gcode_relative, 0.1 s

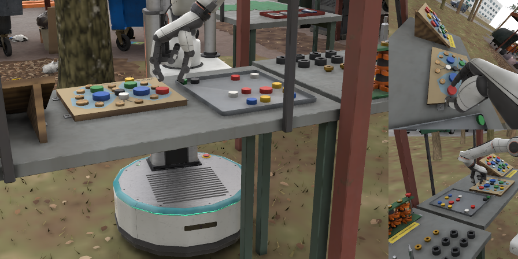R 666 -184 77, 12 -8 -99, -33 -94 3, 20, tips 21 37 177, 21 97 178, 9 59 103, -14 57 92, -30 56 85. Camera 2175 -516 483, -90 24 -35, 26 97 -1

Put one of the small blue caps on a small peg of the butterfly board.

G91 G1 X6.2 Y22.2 Z-0.6 A-0.1 B0.4 C2.4 S19.8
